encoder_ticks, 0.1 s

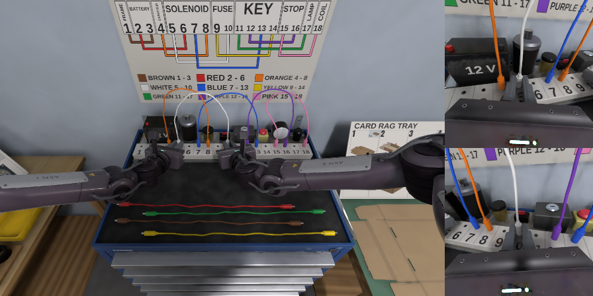R joints 82 25 -122 87 12 -46 -77, 670 -19 52, 90 25 -35, 26 -97 0, 11. L joints 79 46 -120 94 19 -33 -88, 668 156 53, 91 -24 -35, -25 -97 0, 11. Torso joints 833. Base. Head 0 46. Camera 129 1 586, 70 0 -71, 0 -100 0
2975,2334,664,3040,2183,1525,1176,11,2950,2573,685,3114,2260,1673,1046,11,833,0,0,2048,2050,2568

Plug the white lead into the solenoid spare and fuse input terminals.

2983,2348,681,3060,2146,1526,1182,0,2963,2585,693,3133,2224,1672,1054,0,832,0,0,2048,2050,2568
